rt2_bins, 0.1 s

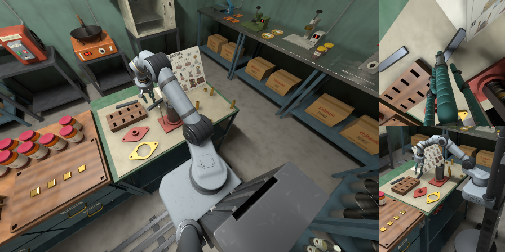R 720 -8 82, 20 -3 -98, 0 -100 3, 47. Base. Camera -1 129 746, 46 -31 -83, -56 -83 0

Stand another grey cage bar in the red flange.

0 130 123 128 130 138 114 140 128 128 128
